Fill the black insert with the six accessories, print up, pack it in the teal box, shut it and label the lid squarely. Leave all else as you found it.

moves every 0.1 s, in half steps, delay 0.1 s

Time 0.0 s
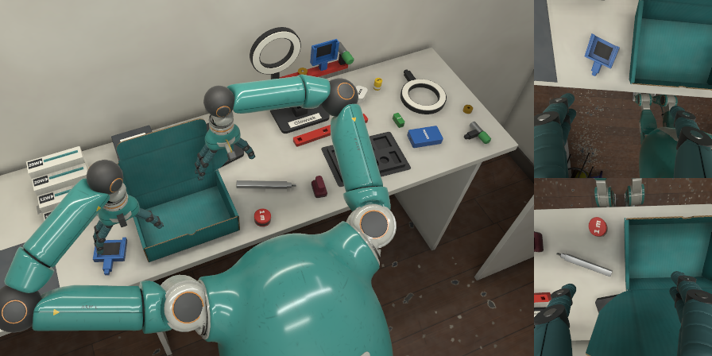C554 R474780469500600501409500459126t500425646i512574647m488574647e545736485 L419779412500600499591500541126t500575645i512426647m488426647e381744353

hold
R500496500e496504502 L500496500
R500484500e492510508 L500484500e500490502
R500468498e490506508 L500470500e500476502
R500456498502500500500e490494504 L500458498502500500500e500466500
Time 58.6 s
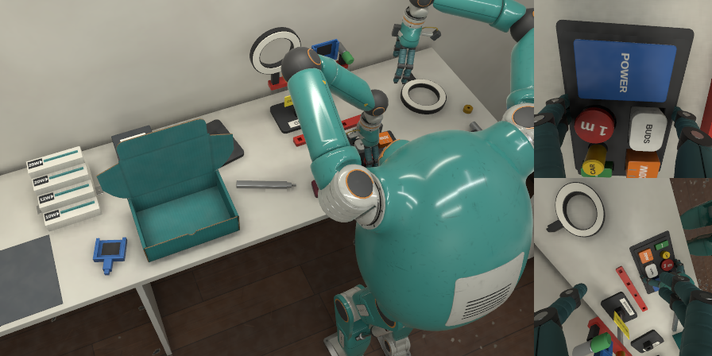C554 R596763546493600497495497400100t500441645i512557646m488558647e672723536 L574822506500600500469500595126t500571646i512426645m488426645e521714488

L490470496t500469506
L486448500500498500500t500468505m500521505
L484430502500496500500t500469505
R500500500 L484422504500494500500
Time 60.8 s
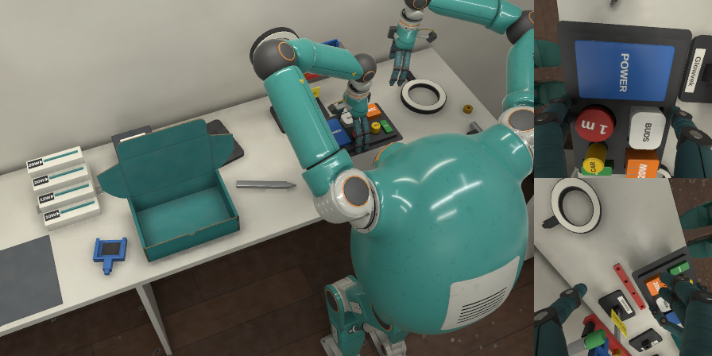C554 R593763543493600497495497400100t500441645i512557646m488558647e668722533 L560790505500600499461501592126t500571647i512426646m488426646e504695471

B495519500
B494522500
B493524500
B493526500
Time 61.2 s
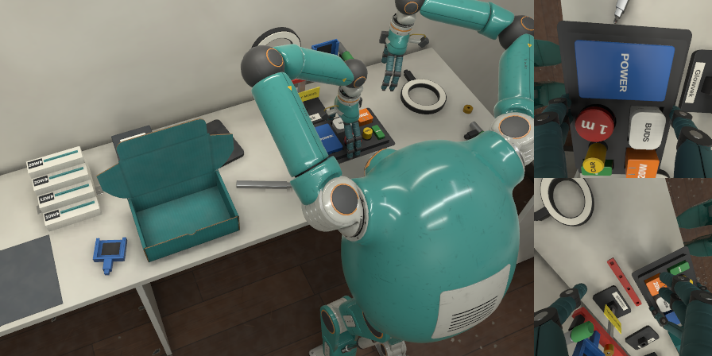C554 R585763537493600497495497400100t500441645i512557646m488558647e659723526 L552790498500600499461501592126t500571647i512426646m488426646e495695464

B493527500
B492529500
B491531501
B491533501
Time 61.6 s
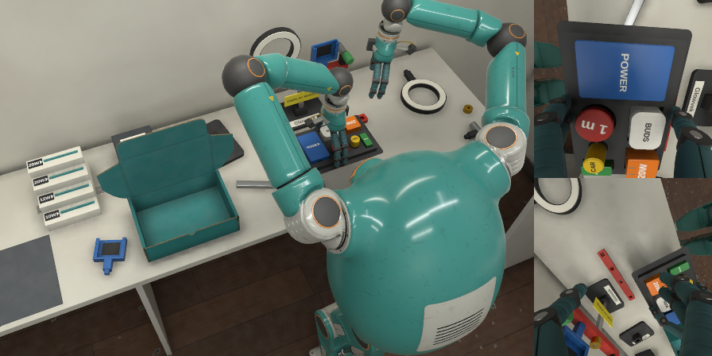C554 R576763530493600497495497400100t500441645i512557646m488558647e651723520 L544790492500600499461501592126t500571647i512426646m488426646e488695458

B490534500
B490535500
B490536500
B490537500
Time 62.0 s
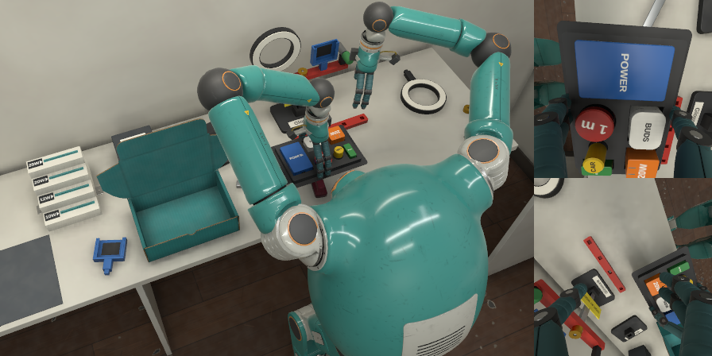C554 R564763520493600497495497400100t500441645i512557646m488558647e639723511 L531790482500600499461501592126t500571647i512426646m488426646e476695448

B489538500
B489539500
B489540500
B489540500
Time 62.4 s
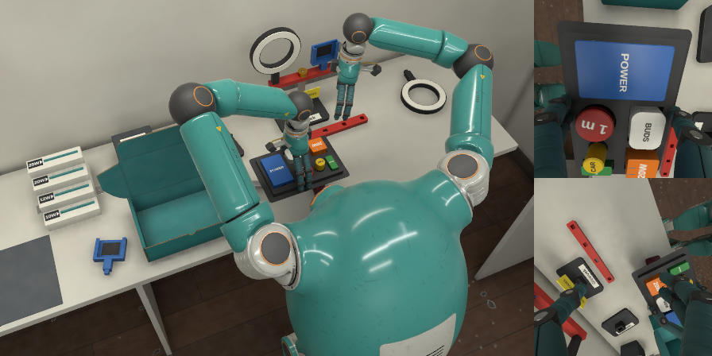C554 R550763509493600497495497400100t500441645i512557646m488558647e626723500 L518790471500600499461501592126t500571647i512426646m488426646e462695437

B489539501
B489539501
B489539500
B489539500
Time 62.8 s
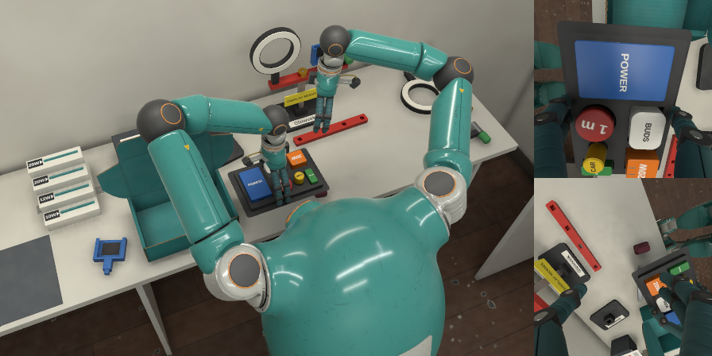C554 R536763498493600497495497400100t500441645i512557646m488558647e611723489 L503790459500600499460501592126t500571647i512426646m488426646e448695426

B489539500
B490538500
B490537500
B490536500
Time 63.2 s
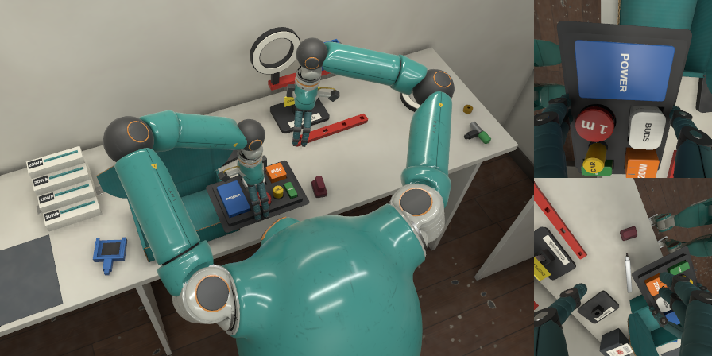C554 R520763485493600497495497400100t500441645i512557646m488558647e594723475 L488790447500600499461501592126t500571647i512426646m488426646e430695412

B490535500
B490534500
B491533500
B491531500
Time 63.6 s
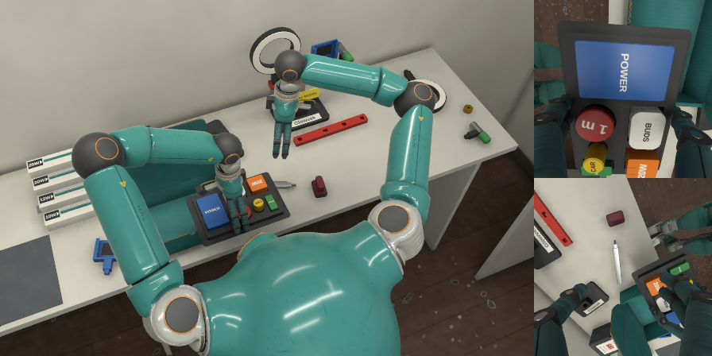C554 R509763477493600497495497400100t500441645i512557646m488558647e585723467 L477790438500600499461501592126t500571647i512426646m488426646e421695405

B492529501
B493527501
B493526500
B493524500
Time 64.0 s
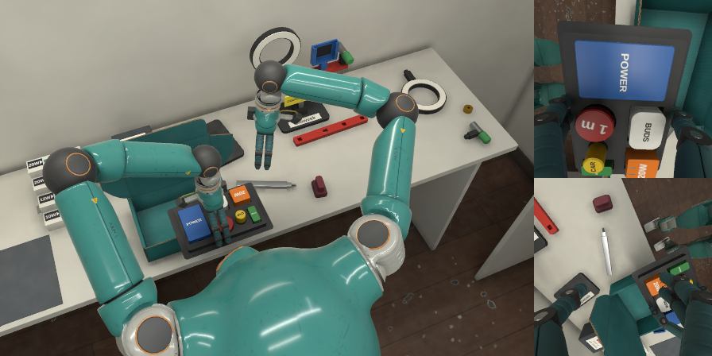C554 R498763468493600497496497400100t500441645i512557646m488558647e574723459 L466790430500600499460501592126t500571647i512426646m488426646e410695396

B494521500
B495519500
B495517500
B496514500
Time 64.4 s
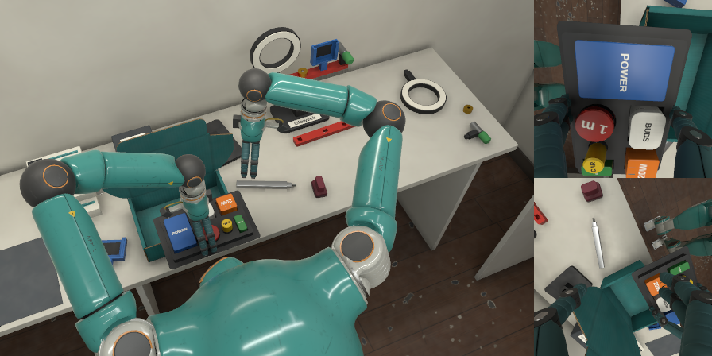C554 R490763462494600497496497400100t500441645i512557646m488558647e566722453 L458790424500600499460501592126t500571647i512426646m488426646e403695390

B497512500
B497510500
B498507500
B499504500
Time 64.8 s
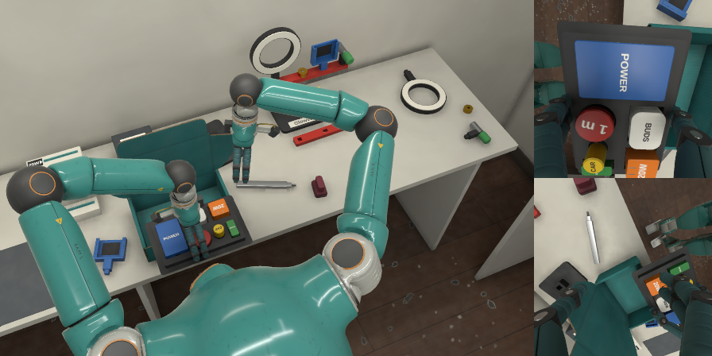C554 R486763459494600497496497400100t500441645i512557646m488558647e561723449 L454790420500600499460501592126t500571647i512426646m488426646e398695386

hold
hold
R498500510500496500500t500499500i500501500m500501500 L498500510
R490498524500490502500t500495500i500505500m500505500 L492504522
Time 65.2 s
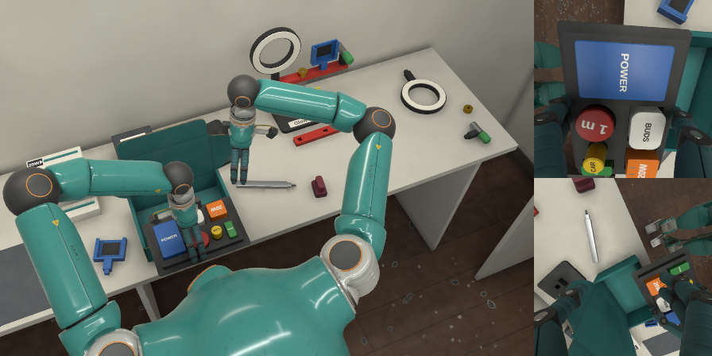C554 R485763458494600497496497400100t500441645i512557646m488558647e561723449 L453790419500600499460501592126t500571647i512426646m488426646e397695386

R482498544502480502500 L482512542
R477498562502472502500 L477518558
R473500574502466504500i500502500 L473520568
R473502576504464504500 L471520572
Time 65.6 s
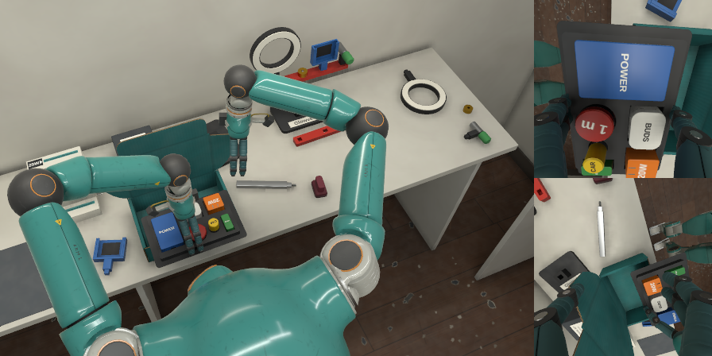C554 R482762467493600496510497401108t500437645i512562647m488562647e556724450 L450793428500600499460501592126t500571647i512426646m488426646e397699388

R475504570504468504500 L471520566
R479504560504472504500 L475516556502502500500
R486504542504480504500 L482510538
R492502522502488502500 L492504522
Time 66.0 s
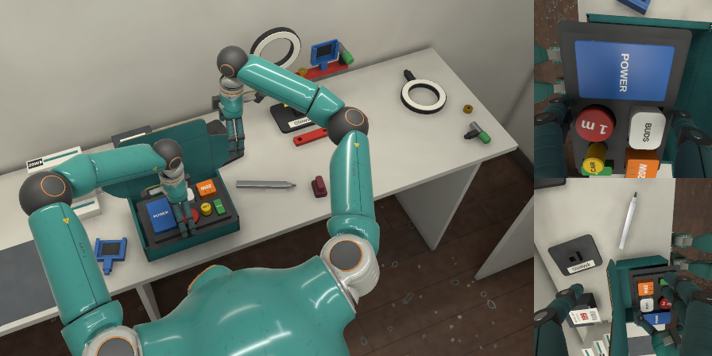C554 R477763482491600496534499406110t500436645i512563647m488562647e545725451 L443798442500600499461501592126t500571647i512426646m488426646e398708392

R498500508 L498500508
R500500502
hold
hold
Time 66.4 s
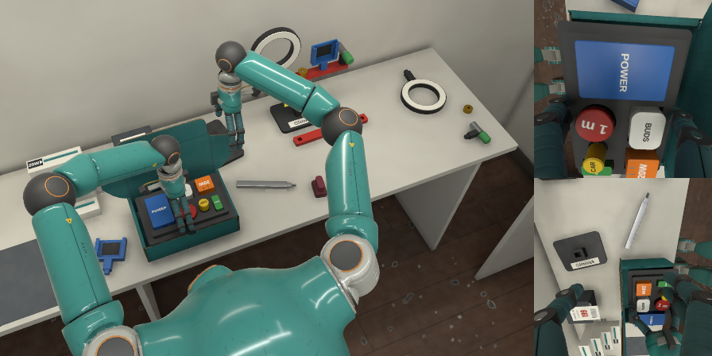C554 R476764485491599496539500408110t500436645i512563647m488562647e543725451 L442799445500600500461500592126t500571647i512426646m488426646e398709393

Rt500506500i500496500m500496500 L498496500
Rt500513500i500488500m500488500 L496498502
Ri500488500m500488500 L494500506
Rt500509500i500488500m500488500 L494502508
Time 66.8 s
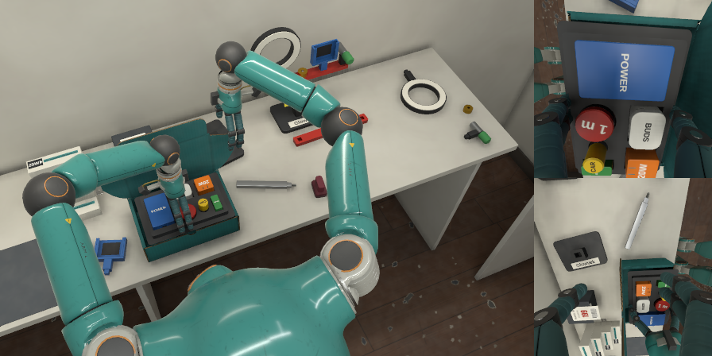C554 R476764485491599496539500408095t500444645i512556647m488556647e543725451 L442799446500600500461500592126t500571647i512426646m488426646e398709393

Ri500488500m500488500 L494502508
Rt500503500i500488500m500488500 L494504506
Rt500505500i500488500m500488500 L494506504
Rt500508500i500488500m500488500 L496506504
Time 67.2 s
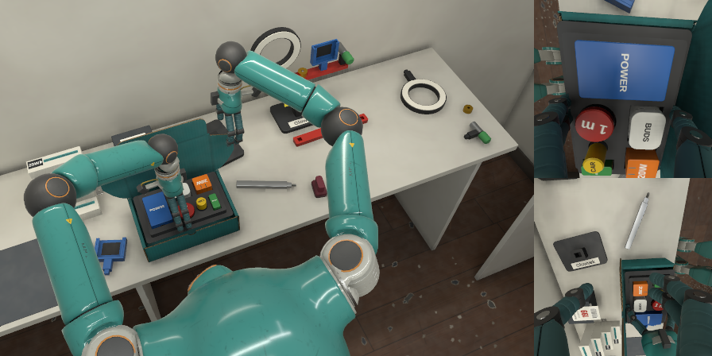C554 R476764485491599496538500408075t500450645i512542647m488542647e543726451 L440801447500600500461500592126t500571647i512426646m488426646e398711394

Rt500509500i500488500m500488500 L496506504
Rt500509500i500488500m500488500 L496506504
Rt500511500i500495500m500495500 L498508504
Rt500512500i500495500m500495500 L500508502
